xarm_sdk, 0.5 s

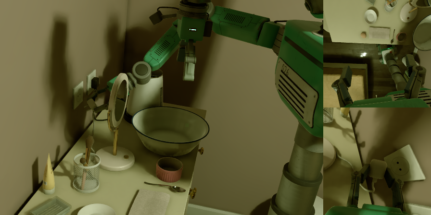R 697 -315 144, 78 35 -51, 60 -63 49, 36. L 454 137 463, 0 0 -100, 0 -100 0, 116. Camera 601 1027 775, -10 -90 -42, -99 7 11
right.set_servo_cartesian([696.8, -315.3, 143.6, 136.2, -45.1, 77.9])
right.set_gripper_position(261)
left.set_servo_cartesian([453.5, 137.1, 463.4, -179.9, 0.1, 0.0])
left.set_gripper_position(850)

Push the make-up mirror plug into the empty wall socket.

right.set_servo_cartesian([698.1, -317.5, 151.6, 133.4, -59.7, 64.4])
right.set_gripper_position(193)
left.set_servo_cartesian([453.4, 137.1, 463.0, -179.9, 0.1, 0.1])
